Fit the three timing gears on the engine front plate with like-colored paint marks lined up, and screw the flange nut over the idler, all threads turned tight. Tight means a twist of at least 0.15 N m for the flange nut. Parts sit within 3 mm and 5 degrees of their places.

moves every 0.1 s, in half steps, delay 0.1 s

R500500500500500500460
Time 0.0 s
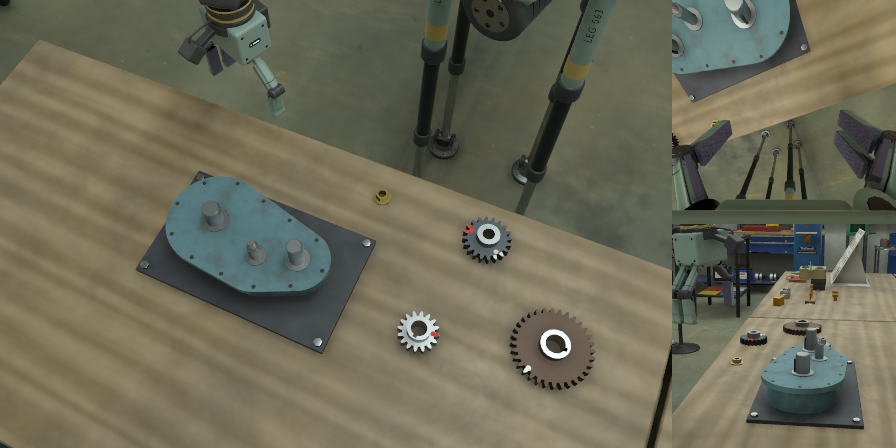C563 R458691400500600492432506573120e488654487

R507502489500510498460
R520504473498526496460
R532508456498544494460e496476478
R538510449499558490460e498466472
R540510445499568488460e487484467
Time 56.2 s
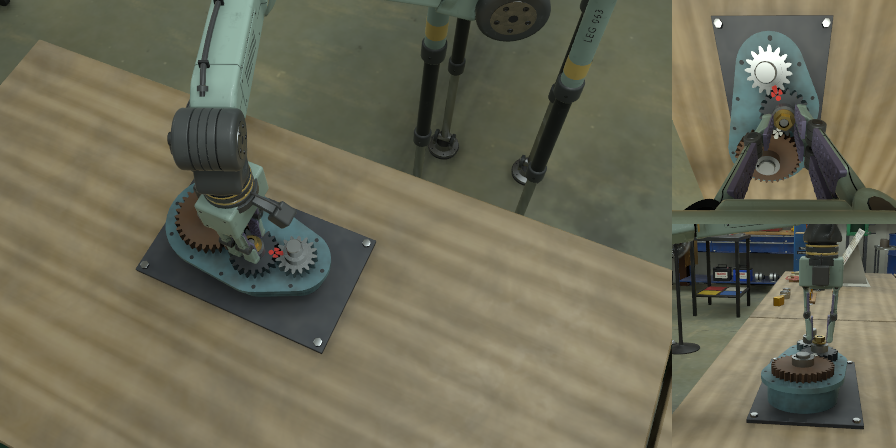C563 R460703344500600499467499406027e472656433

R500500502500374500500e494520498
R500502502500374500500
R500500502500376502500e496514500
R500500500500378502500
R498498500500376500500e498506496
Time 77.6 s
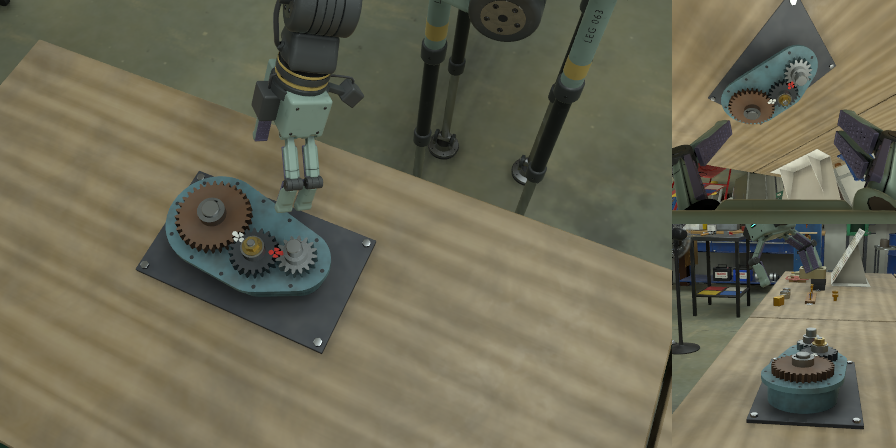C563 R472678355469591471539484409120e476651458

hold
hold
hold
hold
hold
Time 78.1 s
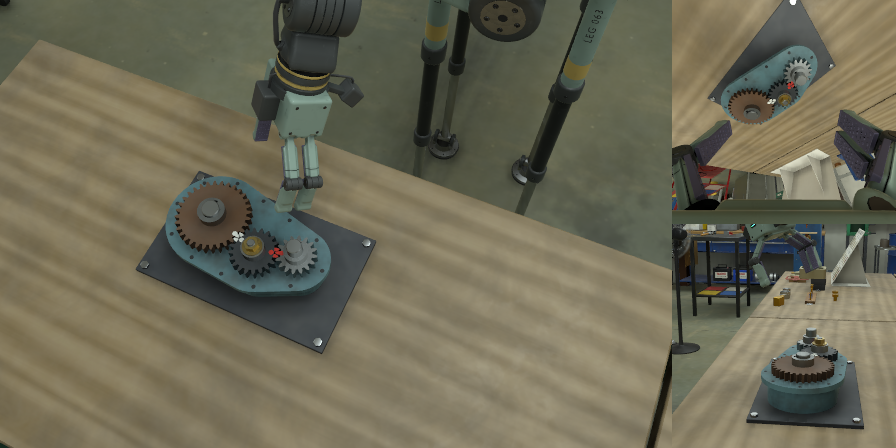C563 R472678355469591471538484409120e476651458

done
